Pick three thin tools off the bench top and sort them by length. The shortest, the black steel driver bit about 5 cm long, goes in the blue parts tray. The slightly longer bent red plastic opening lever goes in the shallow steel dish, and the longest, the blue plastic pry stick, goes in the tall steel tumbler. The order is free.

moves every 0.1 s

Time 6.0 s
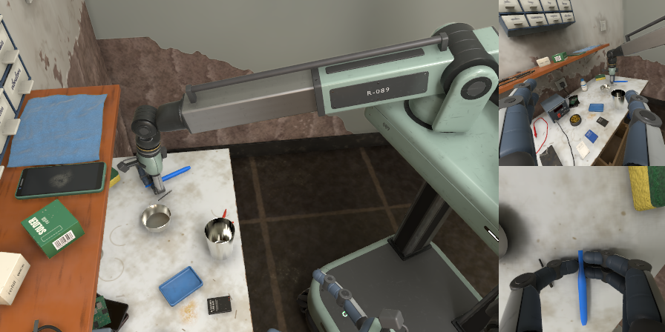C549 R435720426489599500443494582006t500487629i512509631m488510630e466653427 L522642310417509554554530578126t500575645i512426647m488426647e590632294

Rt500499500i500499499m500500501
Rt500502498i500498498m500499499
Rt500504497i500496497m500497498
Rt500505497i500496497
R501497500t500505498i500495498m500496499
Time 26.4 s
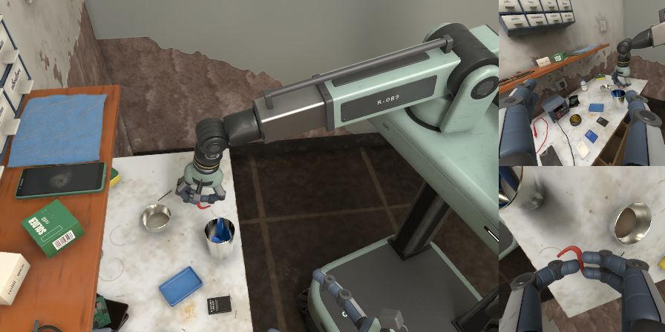C549 R470703403479598506402479505002t500489629i512507631m488508629e507639405 L522642310417509554554530578126t500575645i512426647m488426647e590632294

R463490508512479508500
R462494504512479507500
R461497500512478506500
R462501496512478506500
R463505493513478505500
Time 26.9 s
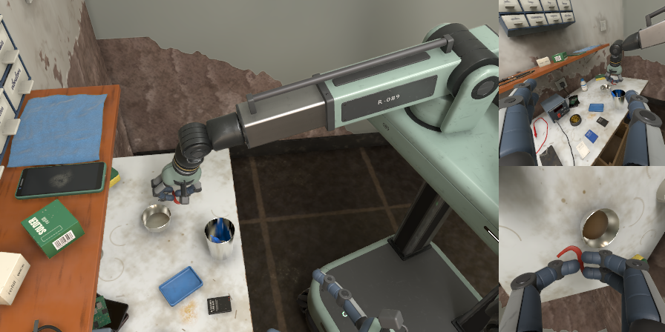C549 R455702405468594513407472475002t500489629i512507631m488508629e498639402 L522642310417509554554530578126t500575645i512426647m488426647e590632295

R465510489513479505500
R468514486513479504500
R473519482512481503500
R479521479511483502500
R485519481508488501500
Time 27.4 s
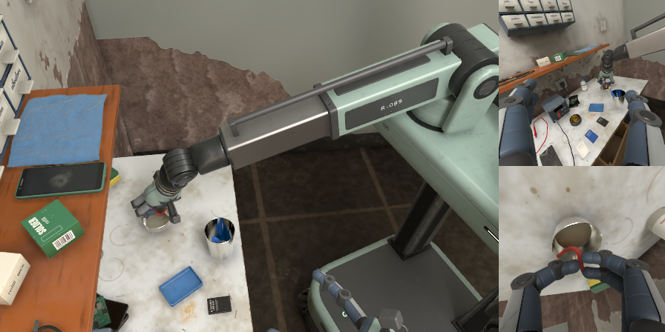C549 R442708399459589519420475445002t500489629i512507631m488508629e491647394 L522642310417509554554530578126t500575645i512426647m488426647e590632295

R491515485
R496509492
hold
hold
hold
Rt500504498
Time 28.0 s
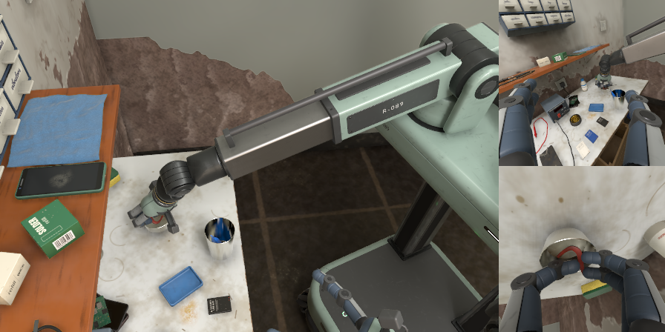C549 R440712395458588520424477440002t500489629i512507631m488508629e489651390 L522642310417509554554530578126t500575645i512426647m488426647e590632294

Rt500501500i500498500m500499500
Rt500499500i500501500m500501500
Rt500497500i500504500m500504500
Rt500496500i500505500m500505500
Rt500498500i500506500
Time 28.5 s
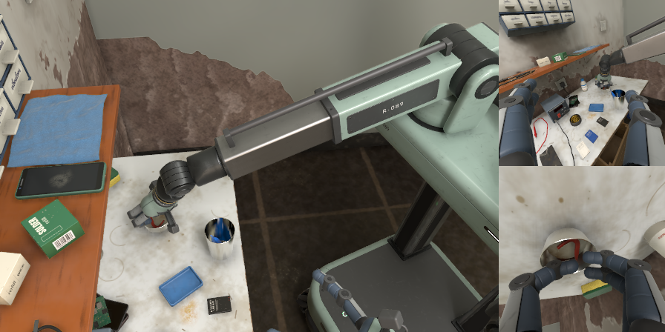C549 R440712395458588520424477440006t500487629i512509631m488510629e489651390 L522642310417509554554530578126t500575645i512426647m488426647e590632294

Rt500499500m500502501
Rm500501501
Rm500501501
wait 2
R500496501499502500500t500499500m500501500
R501492502497504501500
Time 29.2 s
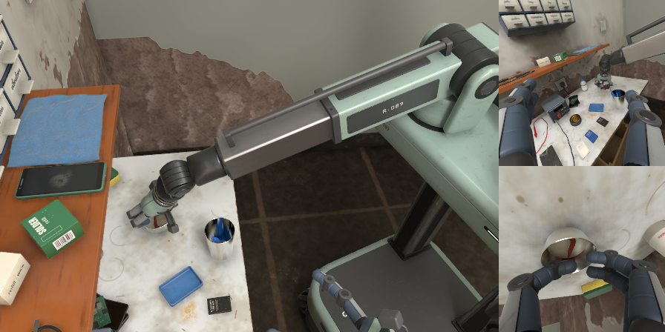C549 R440711395458589520423477441013t500485629i512514631m488514631e489651390 L522642310417509554554530578126t500575645i512426647m488426647e590632294

R502488505494510501500m500501500
R503486508491515501500
R503487511489519500500
R504490513488521500500
R504492514487521500500
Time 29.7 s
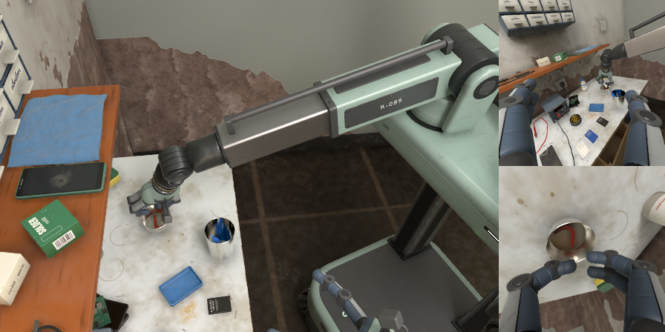C549 R441707399461591517412469463013t500484629i512514631m488514631e488646394 L522642310417509554554530578126t500575645i512426647m488426647e590632294

R505494516487522500500
R505497517487522499500
R506499518488522499500
R506501519488522499500
R506502518488523498500
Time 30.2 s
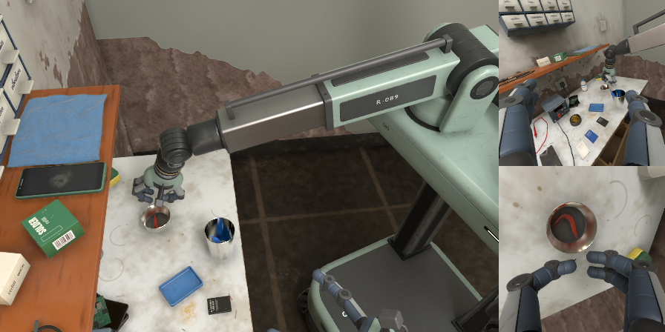C549 R444706406467594512406467498013t500484629i512514631m488514631e488644403 L522642310417509554554530578126t500575645i512426647m488426647e590632294

R506504518488523498500
R505505518489523497500
R505506517489523497500
R505506516489523496500
R505507515489522496500
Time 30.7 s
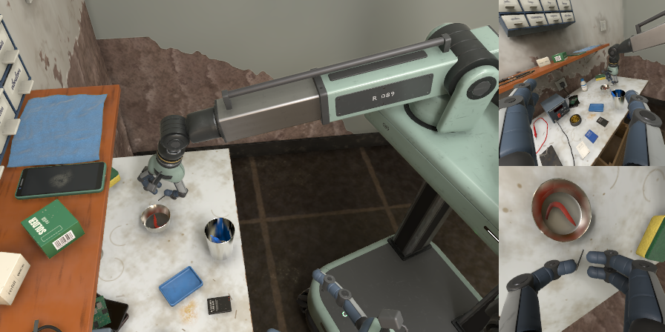C549 R446709413474596506410473534013t500484629i512514631m488514631e486644411 L522642310417509554554530578126t500575645i512426647m488426647e590632294

R504508514490522495500
R503508511490522495500
R502508509491522495500
R502506506492519496500
R501504504494514496500
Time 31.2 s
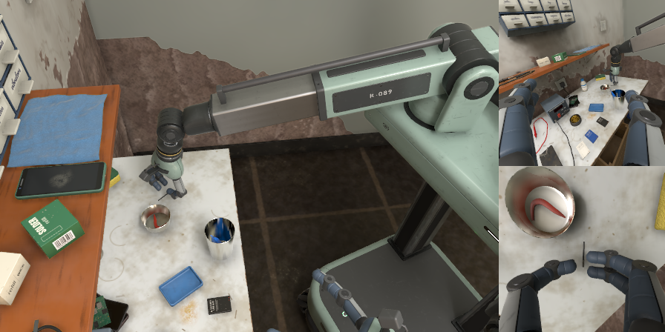C549 R447712417481598500423485562013t500484629i512514631m488514631e483646418 L522642310417509554554530578126t500575645i512426647m488426647e590632294

R500502502497508498500
R500501501
hold
hold
hold
R499502501500501496500
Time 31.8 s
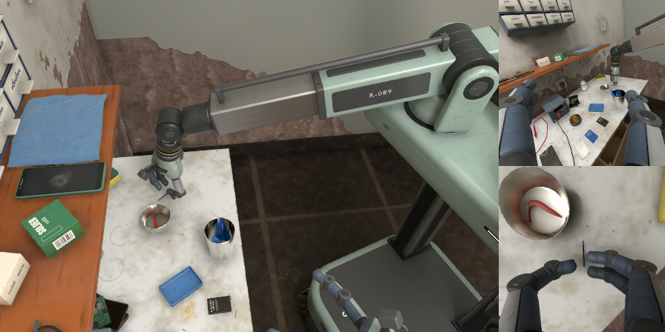C549 R447713417482598499426487566013t500484629i512514631m488514631e482647419 L522642310417509554554530578126t500575645i512426647m488426647e590632294

R498505501500501493500
R495510502500502488500
R495514503501502486500
R496516503501501488500
R497516502501501492500
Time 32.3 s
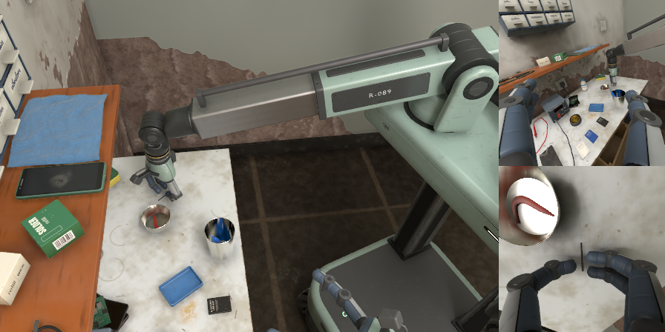C549 R446718418498600500426498568013t500484629i512514631m488514631e472650420 L522642310417509554554530578126t500575645i512426647m488426647e590632295

R499513501
R500509500
hold
Ri500501500
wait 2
Rt500505501i500496501m500496501
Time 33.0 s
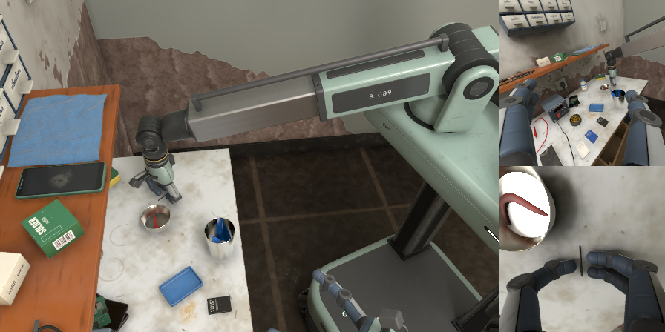C549 R446720418500600500427500568013t500484629i512514630m488514630e470653420 L522642310417509554554530578126t500575645i512426647m488426647e590632294

hold
Ri500496500m500495500
Rt500503500i500495500m500495500
Rt500503500i500495500m500495500
Rt500503500m500495500
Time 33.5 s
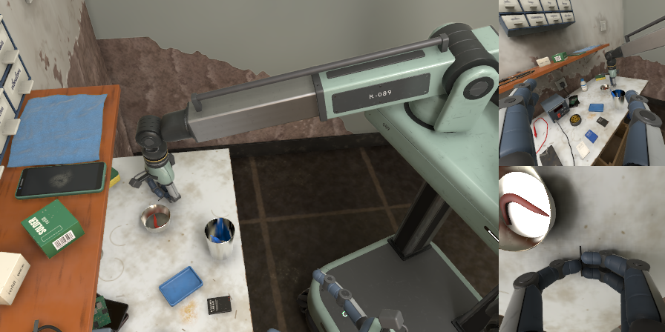C549 R446720418500600500427500568000t500491629i512507630m488507630e470653420 L522642310417509554554530578126t500575645i512426647m488426647e590632294

Rt500503501i500496501
Rt500499500i500501500m500501500
Rt500501499i500499499m500499499
Rt500502498m500498499
R500499500
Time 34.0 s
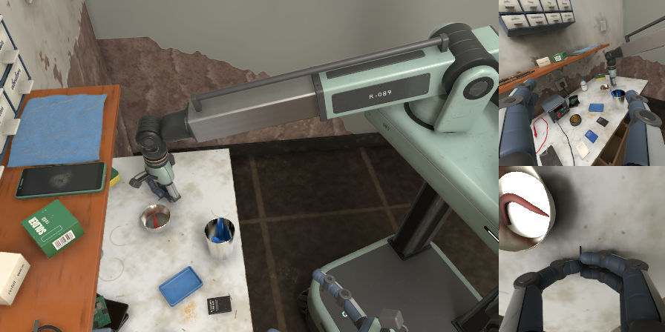C549 R446721418500600500427500568000t500491629i512506630m488506630e470653420 L522642310417509554554530578126t500575645i512426647m488426647e590632294

R500495500i500498500
R500489500i500498499
R500484500t500503498i500497499m500497499
R501481499t500504498
R500480499m500496498
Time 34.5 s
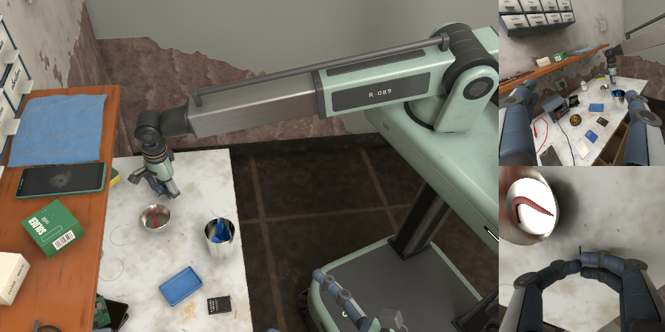C549 R446716418500600500427500568000t500491629i512506630m488506630e470650420 L522642310417509554554530578126t500575645i512426647m488426647e590632294

R500482500i500497498
R500488500t500505497
hold
hold
hold
R501494497500501503500
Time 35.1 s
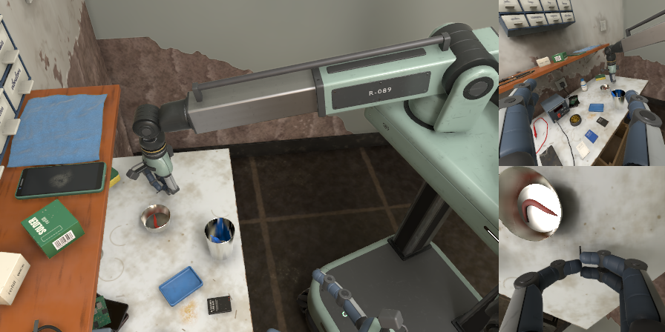C549 R446712418500600500427500568000t500492629i512506630m488506630e470646420 L522642310417509554554530578126t500575645i512426647m488426647e590632295

R503487492499502507500
R507476481499504513500
R511467470499506517500
R514461458499507519500
R517460449499507519500
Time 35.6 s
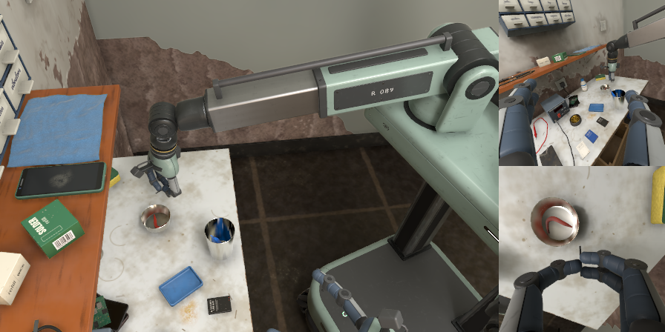C549 R448703410483599500432488572000t500492629i512506630m488506630e483638413 L522642310417509554554530578126t500575645i512426647m488426647e590632294

R518463443499507518500
R519467438498506516500
R520473436498506515500
R520479434497506514500
R520488433497506513500
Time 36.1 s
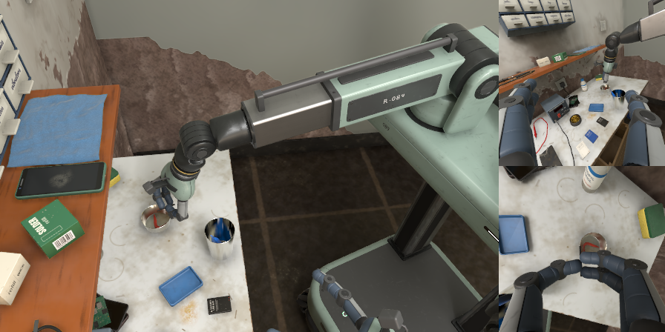C549 R456690385461592501443475579000t500492629i512506630m488506630e503630392 L522642310417509554554530578126t500575645i512426647m488426647e590632294

R520498432496506513500
R520511434496506512500
R519524438496506511500
R516538447496506510500
R513549457496505508500
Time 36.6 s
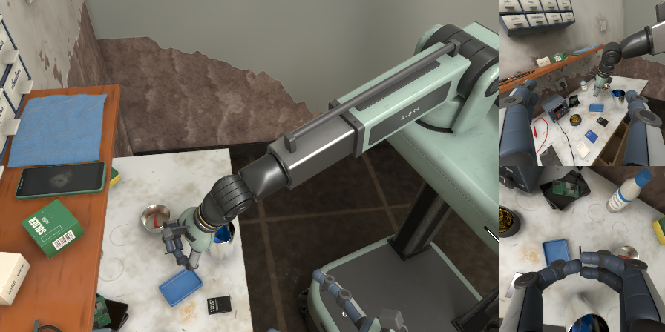C549 R463695359446584501455471584000t500492629i512506630m488506630e517639371 L522642310417509554554530578126t500575645i512426647m488426647e590632295

R509553469497503506500
R507551480498502504500
R504540488
R502528494
R501515497
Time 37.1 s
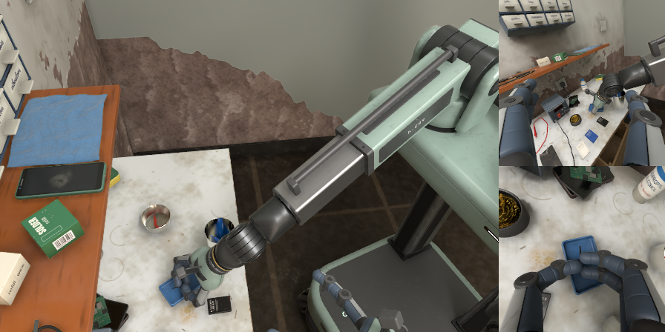C549 R465714350441581500460470587000t500492629i512506630m488506630e520656363 L522642310417509554554530578126t500575645i512426647m488426647e590632295

hold
hold
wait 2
Rt500502499i500498499m500498499
Rt500499500i500499500m500499500
Rt500498500i500502500m500502500
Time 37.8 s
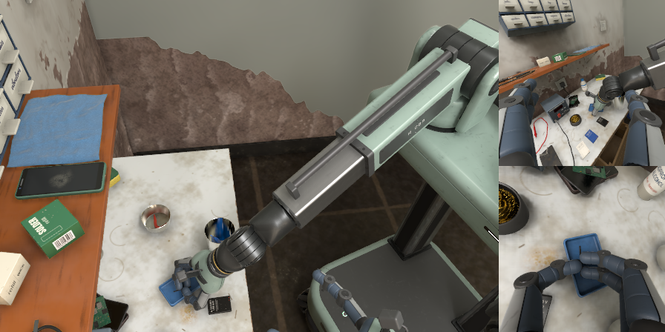C549 R466716349441581500460470587000t500491629i512505630m488506630e520657363 L522642310417509554554530578126t500575645i512426647m488426647e590632294

Rt500496500i500505500m500505500
Ri500506500m500506500
hold
Ri500503500
Rt500499500
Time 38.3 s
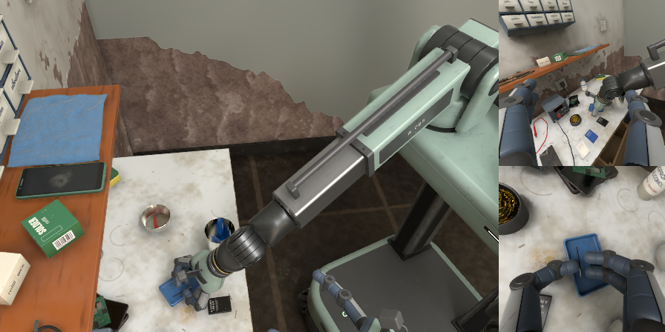C549 R466716349441581500460470587007t500487629i512512630m488512630e520657363 L522642310417509554554530578126t500575645i512426647m488426647e590632294

hold
hold
hold
R499494496t500495500i500505500m500505500
R499487491t500484501i500517500m500517500
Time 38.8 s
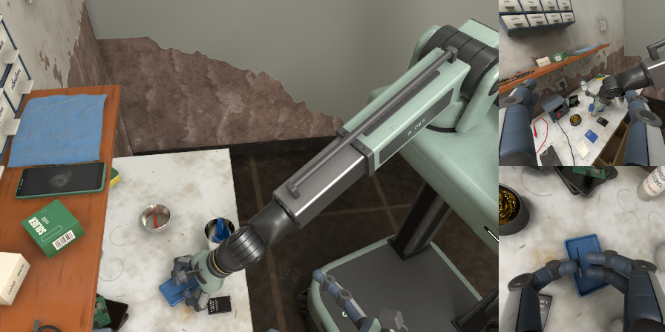C549 R466715349441581500460470587010t500486629i512513630m488513630e520657363 L522642310417509554554530578126t500575645i512426647m488426647e590632294

R500475481499499500500t500483500i500517500m500518500
R502463474497499500500t500488500m500513500
R508453471495497501500
R514447472494496501500
R523445478492495501500
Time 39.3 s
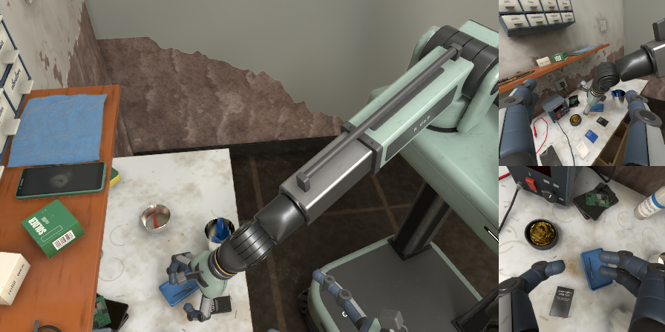C549 R468701339441580495458474587044t500469629i512530630m488530631e522645358 L522642310417509554554530578126t500575645i512426647m488426647e590632294

R529446486491494502500
R536453499490493502500
R539463511490493502500
R535477519491494502500
R526488520493496502500
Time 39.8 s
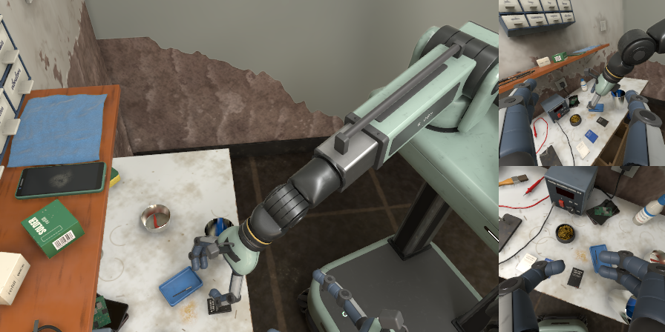C549 R482682339440577478450485585044t500469629i512530630m488530631e537632367 L522642310417509554554530578126t500575645i512426647m488426647e590632294

R515495514496497501500
hold
hold
hold
hold
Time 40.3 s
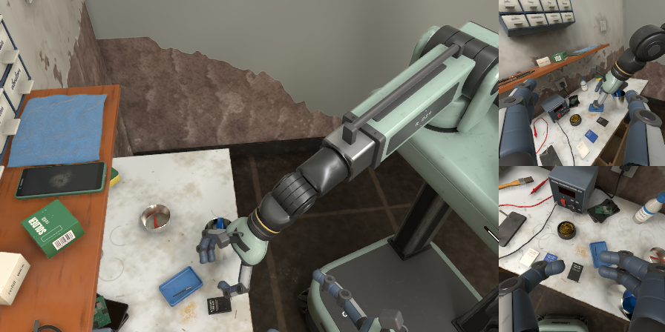C549 R485682342440576475448487585044t500469629i512530630m488530631e541631373 L522642310417509554554530578126t500575645i512426647m488426647e590632294

hold
hold
hold
hold
hold
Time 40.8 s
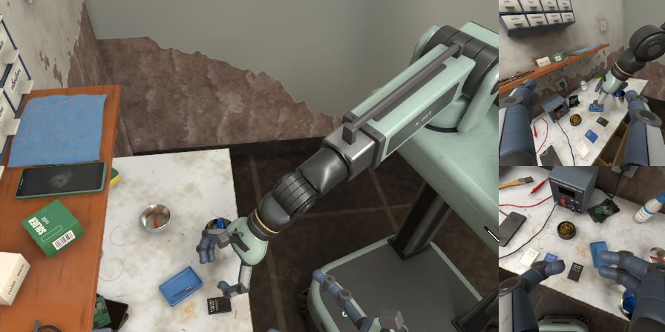C549 R485682342440576475448487585044t500469629i512530630m488530631e541631373 L522642310417509554554530578126t500575645i512426647m488426647e590632294

done
